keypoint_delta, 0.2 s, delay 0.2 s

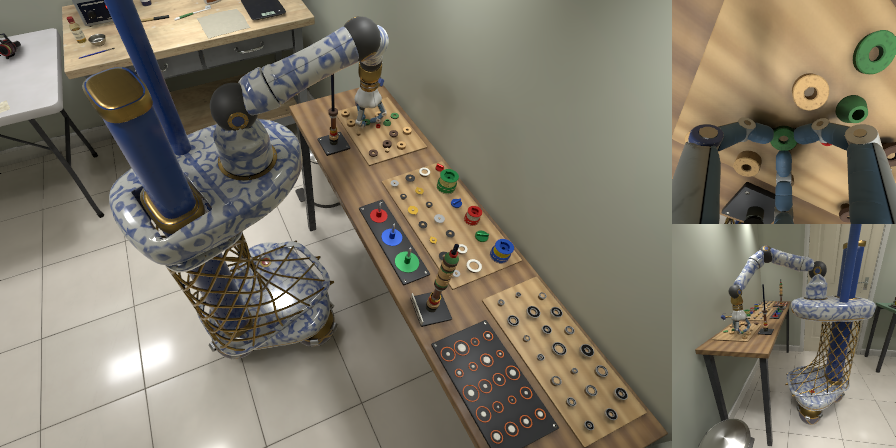R 99 970 1167, -1 100 0, 48 0 -88, 25, tips 0 -21 132, 18 10 132, -18 10 132. Base. Camera 1760, -1 81 59, 100 1 0

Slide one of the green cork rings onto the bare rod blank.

R500497500508500487493499513t500501498i497498498m503499498 B500500500
